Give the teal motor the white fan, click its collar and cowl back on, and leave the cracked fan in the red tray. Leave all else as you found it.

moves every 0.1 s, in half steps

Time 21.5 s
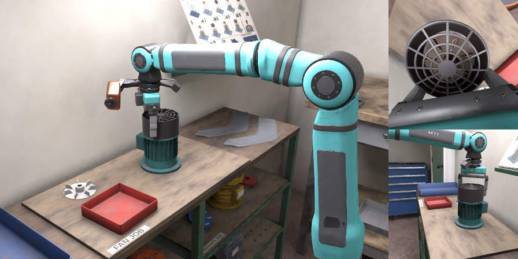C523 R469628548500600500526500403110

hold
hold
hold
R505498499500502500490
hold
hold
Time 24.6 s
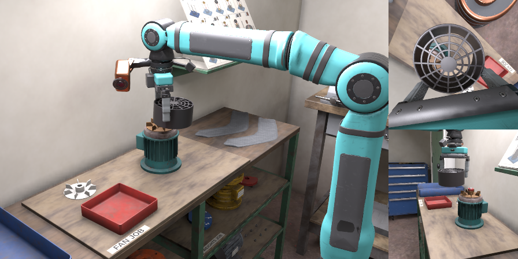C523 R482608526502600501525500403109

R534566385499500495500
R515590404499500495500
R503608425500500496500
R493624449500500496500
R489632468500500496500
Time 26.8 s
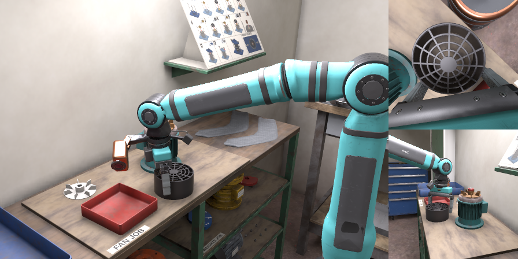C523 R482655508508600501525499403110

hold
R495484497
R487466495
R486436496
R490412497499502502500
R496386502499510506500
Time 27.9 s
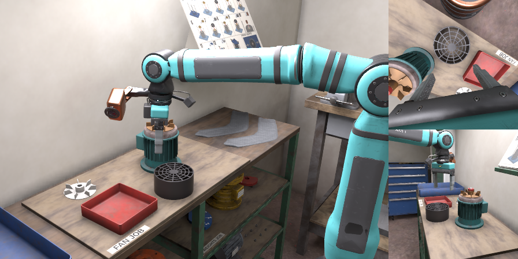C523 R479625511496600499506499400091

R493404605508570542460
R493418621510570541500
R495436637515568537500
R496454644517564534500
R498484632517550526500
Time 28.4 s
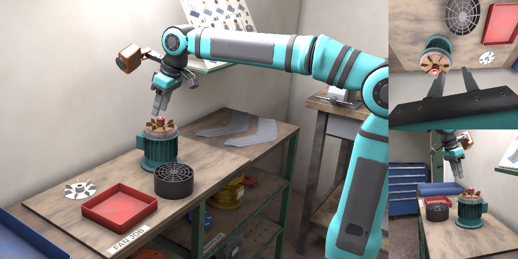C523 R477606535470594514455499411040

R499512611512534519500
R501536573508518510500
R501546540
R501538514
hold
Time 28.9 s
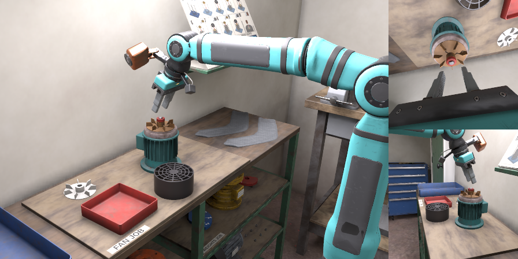C523 R476612550466591524442500418040

hold
hold
hold
hold
R503512499
R503528499
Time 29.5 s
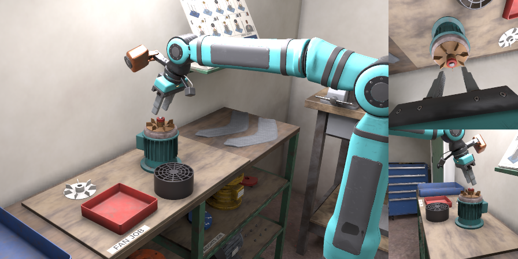C523 R476613550466591524442500418040

R503538499
R501536498
R502524497
hold
hold
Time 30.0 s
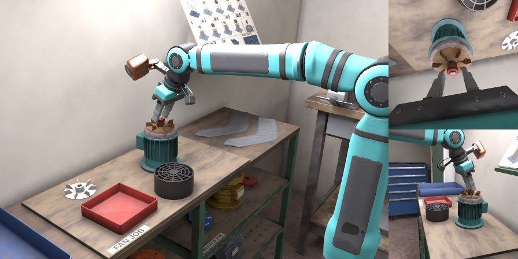C523 R476619550466591524442500418040

hold
hold
R502498501500500500460
hold
hold
R501498498
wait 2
R501488498
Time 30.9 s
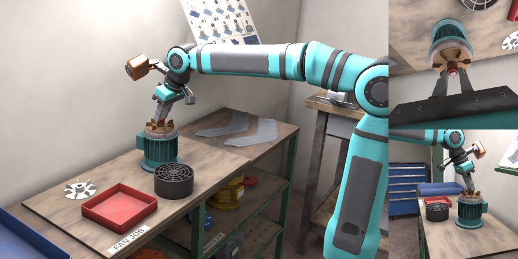C523 R476620550466591524442500418026

R503476499
R503462499
R503456499
R503466499
hold
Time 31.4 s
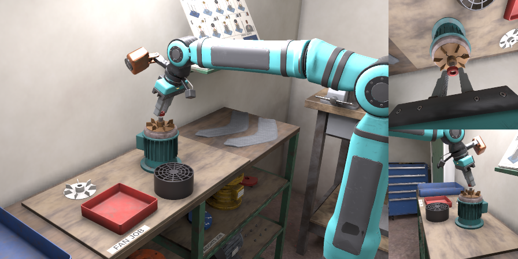C523 R477614550466591524442500418026

hold
hold
hold
R488492486
R473486467502502501500
R449478442
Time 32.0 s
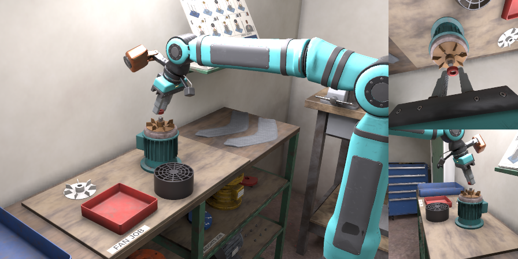C523 R475612549466591524442500418026

R432478422500504500500
R420490408500506500500
R413508404499506502500
R417542409499506502500
R427570419499506502500
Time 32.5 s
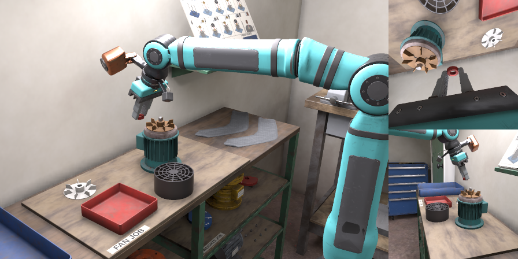C523 R460612532467591526439500421026

R445600437499508502500
R460618450500508500500
R472630465500506500500
R482632475500506500500
R490632485
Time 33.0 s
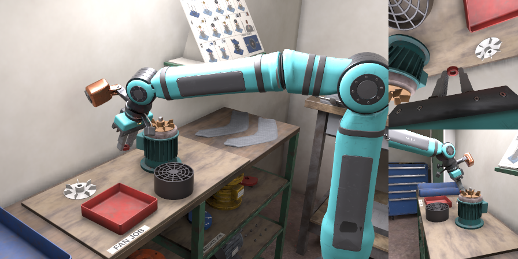C523 R451635522468591528435501424026

R495628492499504502500
R500612496
R501590498
R503564499500500500500
R503542499
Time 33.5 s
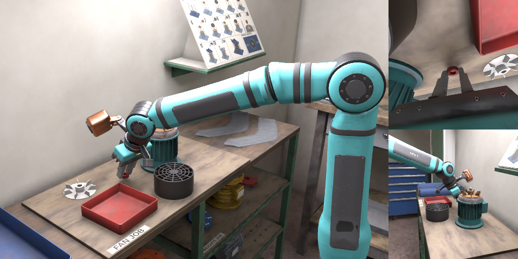C523 R450657521468590528434500425026

R503522499
hold
hold
hold
R500500500500500500515
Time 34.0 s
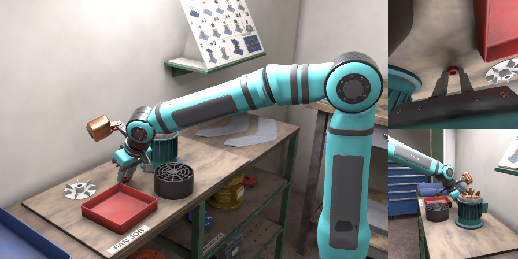C523 R450660521468590528434500425026

hold
hold
R503496499
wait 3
R503478499
R502454501
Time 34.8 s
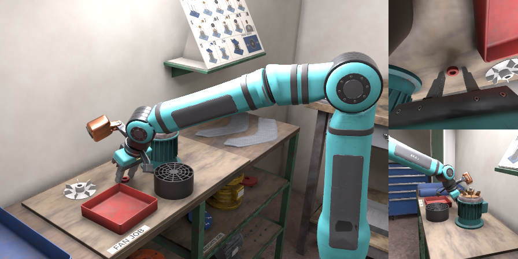C523 R450659521468591528434500425041

R503420502
R505394503500498500500
R509376508500496500500
R515366514500494500493
R525364524500494500500
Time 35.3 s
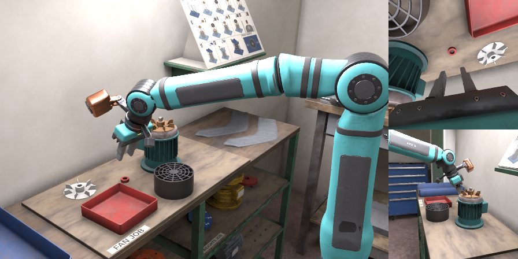C523 R451640522468591528435500424034

R533366534500494500500
R542376546500494500500
R552384557500492500500
R564398568500492500500
R572412578500492500500
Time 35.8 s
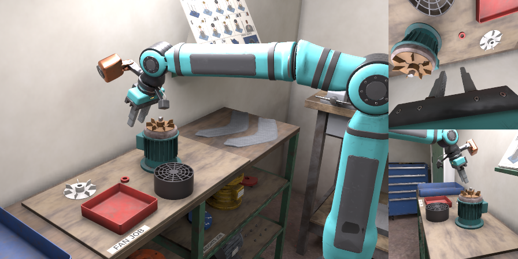C523 R459616531466591526439500421034

R582432586500494500500
R585450588
R576482580500496500500
R562508565
R539532540
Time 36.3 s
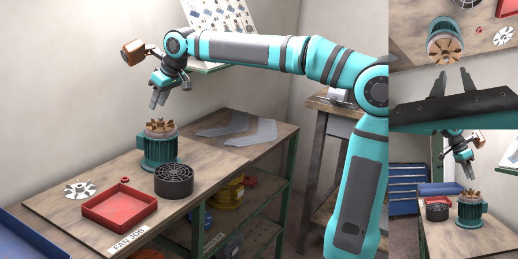C523 R475608549465591524442499418034

R523542521503500499500
R509534505
hold
hold
hold
hold
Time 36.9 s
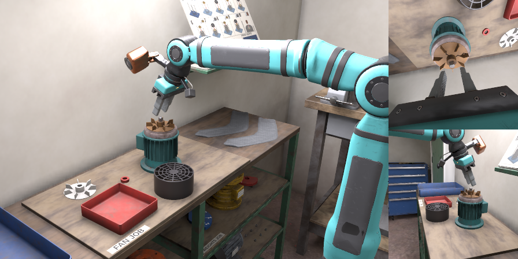C523 R476614550466591525442500418034

R503516499
R503536499
R503548499
R503546499
R503530499
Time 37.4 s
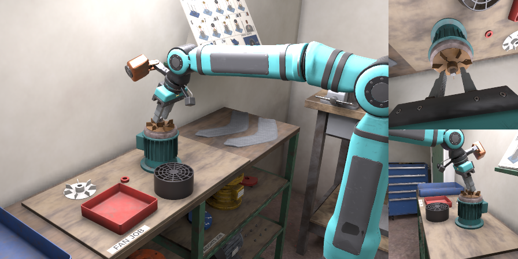C523 R476621551465591525442500418034

hold
hold
hold
hold
R500498500500500500466
hold
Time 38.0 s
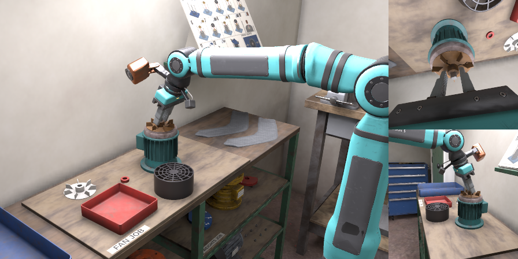C523 R476622551466591525442500418029

hold
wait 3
R501476498
R501456498
R501432498
R500424493
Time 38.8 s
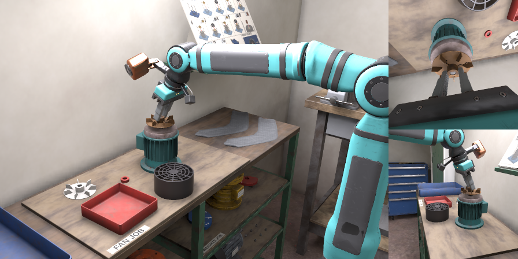C523 R476617550466591525442500418025

R493432473500496500500
R483452446500492500500
R473476412500486500500
R464496388499482502500
R459514373499478502500
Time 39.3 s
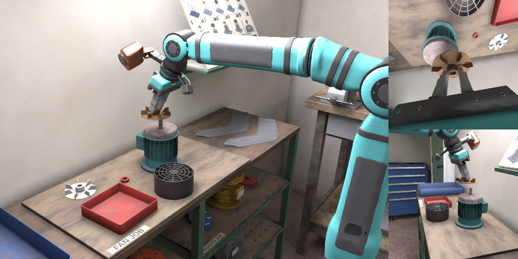C523 R473609539464591523447501415025

R458526368499474502500
R457534365500470500500
R457538365500468500500
R459544366498468499500
R457548369497468501500
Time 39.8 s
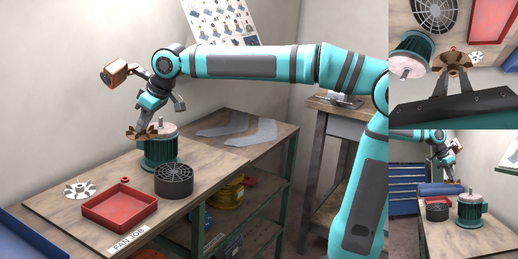C523 R464615513461591516464501407025

R460554371497470501500
R461560374497470501500
R463570378497472501500
R465578386497476501500
R470590403497482501500
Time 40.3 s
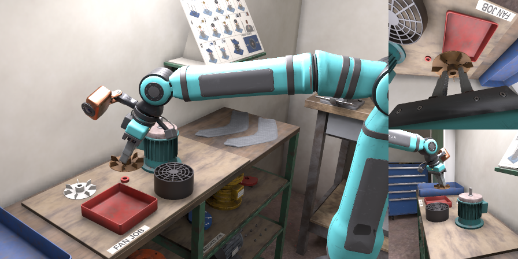C523 R456628489459591508483501401025

R476594423499488502500
R486588452500492500500
R494572475
R501544491
R502522497
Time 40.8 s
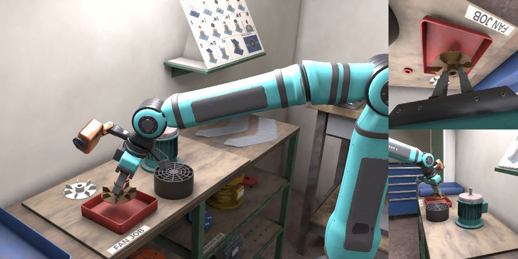C523 R453644479458591505489501401025

hold
hold
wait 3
R503498502
hold
hold
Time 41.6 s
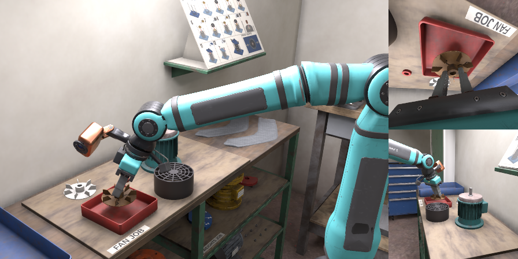C523 R453645479458591505489501401025

hold
hold
R503516499
R503534499
R503550499
R503554499
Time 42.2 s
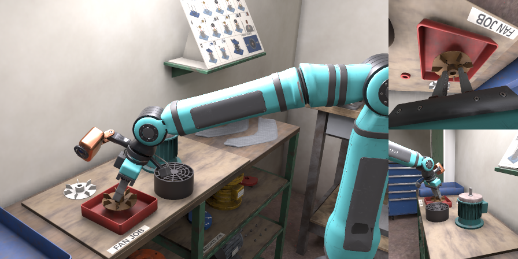C523 R453650479458591505489501401025

R502544501
R503534499
R502518501
hold
hold
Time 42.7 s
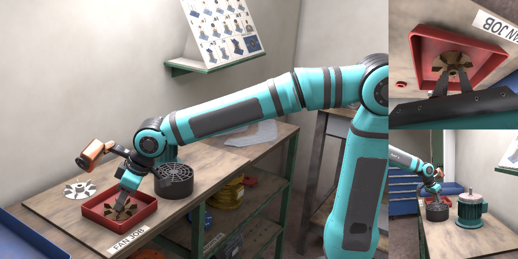C523 R453656479458591505489501401025

hold
R503498499500500500510
R503498499500500500509
hold
hold
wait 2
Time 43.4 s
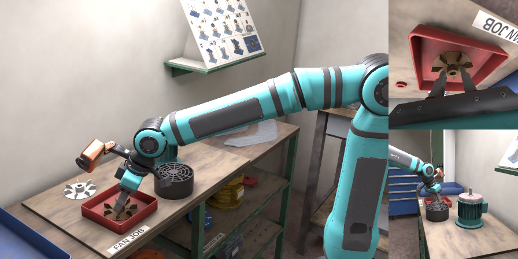C523 R453656479458591505489501401034

R502474501
R500452500
R494426506500494500500
R483416513500486500500
R456422534500466500500
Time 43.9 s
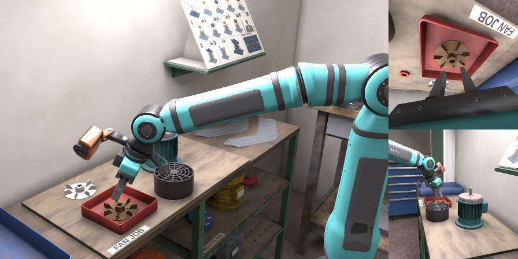C523 R452646480458591503493501400034

R429436553499446502500
R407458570499430502500
R396476577499420502500
R394492581500418500500
R395506582500418500500
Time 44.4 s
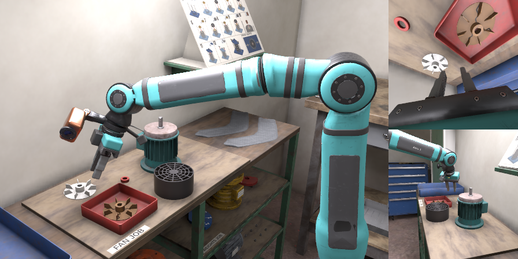C523 R433639493462591483541500409034

R403526577500430500500
R416542566499446502500
R445554546499466502500
R471554525
R492540509
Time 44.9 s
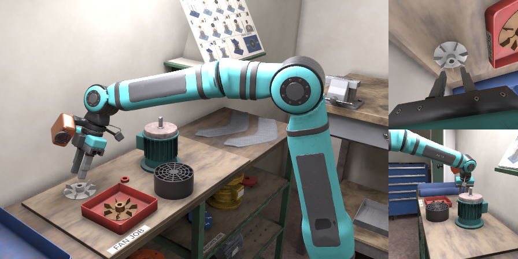C523 R419648504468591472566500425034

hold
hold
hold
hold
hold
R503514499
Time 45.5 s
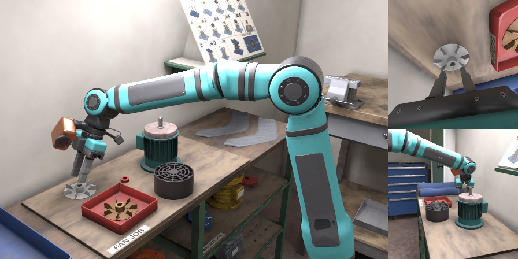C523 R419650504468591472566500425034

R503528499
R503538499
R503536499
R503522499
hold
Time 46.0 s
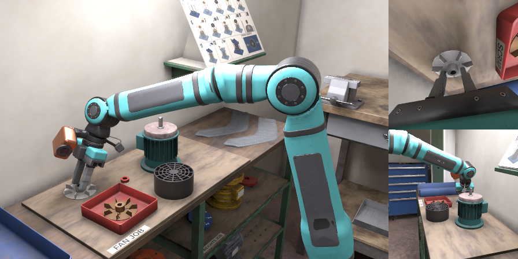C523 R419657504468591472566500425034

hold
R502498501
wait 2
R503496499500500500466
R503496499
hold
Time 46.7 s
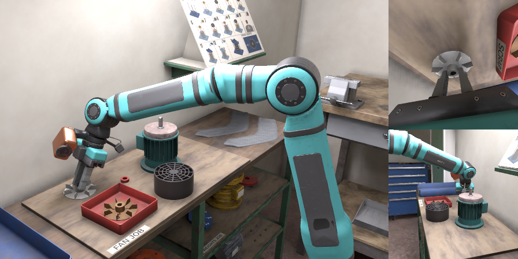C523 R419657504468591472566500425025

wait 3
R504478500
R510456503500506500500
R525428513500524500500
R544412524500546500500
R561410534500566500500
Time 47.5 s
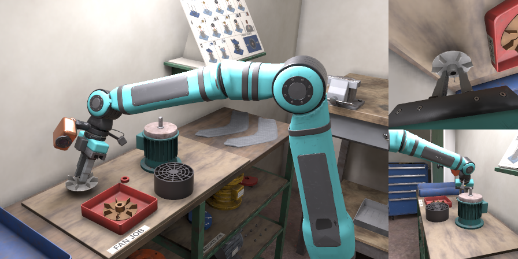C523 R422649505466591475559500419025

R570412539502576501500
R572422543502580501500
R568428545502582501500
R568434545502584501500
R564436545502584501500
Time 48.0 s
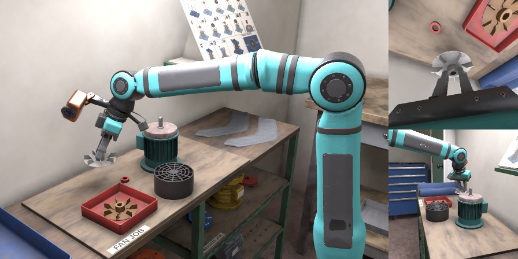C523 R434635513458591494514500401025

R564438545502584501500
R564440545502584501500
R565444548500584500500
R565444548500584500500
R565444551501582498500
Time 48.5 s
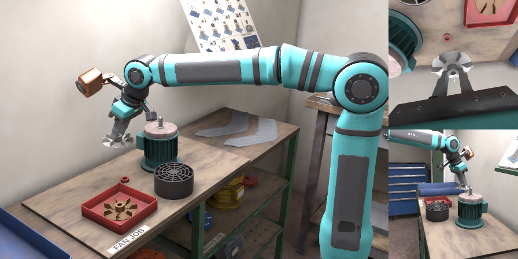C523 R447623523463591519452499412025

R567444552503582499500
R568444554503584499500
R571444556503584499500
R574444560501584498500
R578442565501584498500
